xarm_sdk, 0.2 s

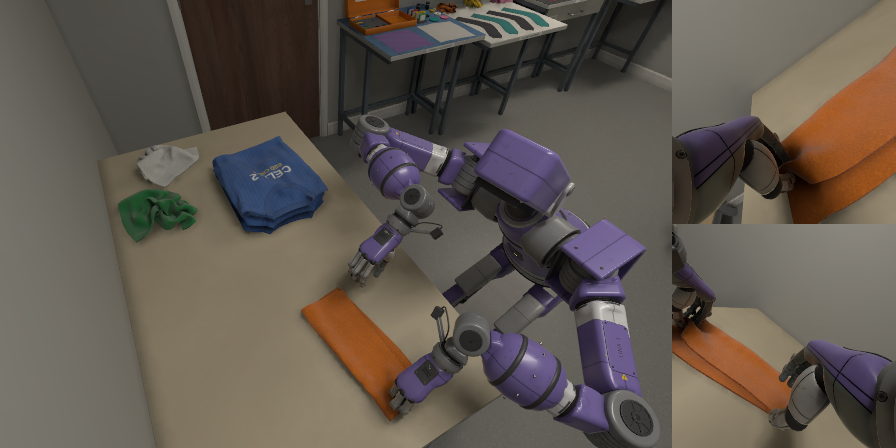R 510 -81 902, 25 4 -97, 95 17 26, 41, tips 15 19 124, 21 75 126, 4 75 125, -13 75 122. L 570 178 822, 5 0 -100, -100 -5 -5, 14, tips 16 -35 123, 21 -62 124, 4 -65 125, -12 -62 122. Base. Camera 868 369 1697, -34 -59 -73, -88 48 2
right.set_servo_cartesian([509.5, -80.8, 902.1, 165.1, 0.5, 100.2])
right.set_gripper_position(364)
right.move_thumb(14.8, 18.7, 124.2)
right.move_index(21.4, 74.8, 125.6)
right.move_middle(3.6, 74.9, 125.4)
right.move_ring(-12.8, 75.1, 121.9)
left.set_servo_cartesian([570.2, 178.3, 822.1, -176.9, 0.1, -87.1])
left.set_gripper_position(124)
left.move_thumb(15.6, -34.6, 122.7)
left.move_index(20.8, -61.8, 124.3)
left.move_middle(4.2, -65.3, 124.7)
left.move_ring(-12.3, -61.6, 121.8)
base.move(0.0, 0.0, 0.0)

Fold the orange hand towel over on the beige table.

right.set_gripper_position(362)
right.move_thumb(15.0, 18.9, 124.3)
right.move_index(21.3, 74.3, 125.6)
right.move_middle(3.7, 74.3, 125.4)
right.move_ring(-12.7, 75.2, 121.9)
left.set_servo_cartesian([570.2, 178.3, 822.0, -176.9, 0.1, -87.1])
left.set_gripper_position(83)
left.move_thumb(15.6, -37.1, 122.5)
left.move_index(20.9, -59.5, 123.9)
left.move_middle(4.2, -62.8, 124.7)
left.move_ring(-12.3, -60.3, 121.8)
base.move(0.1, 0.0, 0.0)
